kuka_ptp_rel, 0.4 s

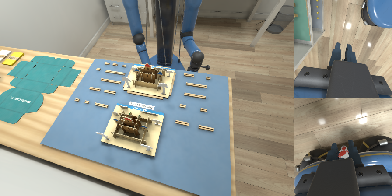R joints -38 7 45 0 -52 42, 322 -29 291, 0 0 -100, -7 -100 0, 27. L joints 18 -13 120 0 -106 -109, 335 300 564, 1 0 -100, -100 0 -1, 15. Torso joints 432. Base. Camera 1058 227 1421, -48 -22 -85, -27 96 -9

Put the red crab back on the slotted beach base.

R: PTP_REL {A1 0.02, A2 1.02, A3 -2.33, A4 0.01, A5 1.32, A6 0.39}
